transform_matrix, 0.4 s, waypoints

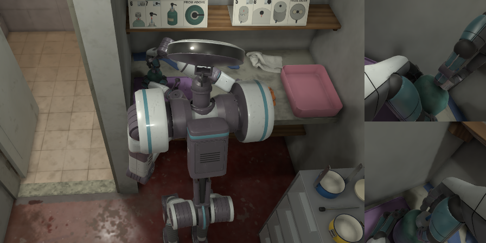R 716 111 146, 0 -2 -100, 92 39 -1, 36, tips 21 29 153, 34 86 154, 9 86 154. L 711 108 69, 95 -5 -31, -5 -100 0, 82, tips 21 -8 153, 29 -109 155, 6 -111 154. Base. Camera -676 232 1480, 59 -13 -80, -16 -99 4
right matrix: -0.389 0.921 0.000 0.716 0.921 0.389 -0.022 0.111 -0.021 -0.008 -1.000 0.146; gripper: 0.036; thumb: 0.021 0.029 0.153; index: 0.034 0.086 0.154; middle: 0.009 0.086 0.154
left matrix: 0.309 -0.049 0.950 0.711 -0.013 -0.999 -0.047 0.108 0.951 0.002 -0.309 0.069; gripper: 0.082; thumb: 0.021 -0.008 0.153; index: 0.029 -0.109 0.155; middle: 0.006 -0.111 0.154
base: 0.000 0.000 0.000

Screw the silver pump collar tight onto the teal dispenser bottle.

right matrix: -0.927 0.374 0.004 0.717 0.374 0.927 -0.006 0.111 -0.006 -0.004 -1.000 0.148; gripper: 0.032; thumb: 0.022 0.035 0.152; middle: 0.009 0.086 0.155
left matrix: 0.308 -0.049 0.950 0.711 -0.013 -0.999 -0.047 0.109 0.951 0.002 -0.309 0.069; gripper: 0.067; thumb: 0.022 -0.024 0.153; index: 0.030 -0.099 0.154; middle: 0.005 -0.105 0.153
